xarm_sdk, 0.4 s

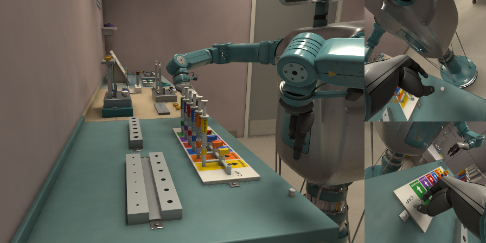R 428 -235 54, 0 0 -100, -35 94 0, 5, tips 16 32 125, 16 61 125, 6 44 65. L 267 273 113, 0 0 -100, 41 91 0, 16, tips 15 -25 125, 16 -69 125, 6 -43 74. Base. Camera 573 833 335, -10 -96 -26, -99 10 0
right.set_servo_cartesian([427.9, -234.5, 54.4, 180.0, 0.1, -159.8])
right.set_gripper_position(44)
right.move_thumb(15.6, 32.4, 124.5)
right.move_index(15.9, 60.7, 125.1)
right.move_middle(6.4, 44.1, 64.5)
left.set_servo_cartesian([267.4, 272.7, 112.6, 179.9, 0.1, 155.5])
left.set_gripper_position(138)
left.move_thumb(14.8, -25.3, 124.7)
left.move_index(15.5, -68.7, 125.1)
left.move_middle(6.0, -43.0, 74.2)
base.move(0.0, 0.0, 0.0)

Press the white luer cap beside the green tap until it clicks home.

right.set_servo_cartesian([430.2, -240.7, 74.7, 180.0, 0.1, -159.8])
right.set_gripper_position(134)
right.move_thumb(15.6, 25.1, 124.5)
right.move_index(15.9, 67.0, 125.1)
right.move_middle(6.4, 43.1, 68.5)
left.set_gripper_position(141)
left.move_thumb(15.0, -25.4, 124.7)
left.move_index(15.7, -67.9, 124.4)
left.move_middle(6.0, -43.2, 74.5)
base.move(0.0, -0.2, 0.0)
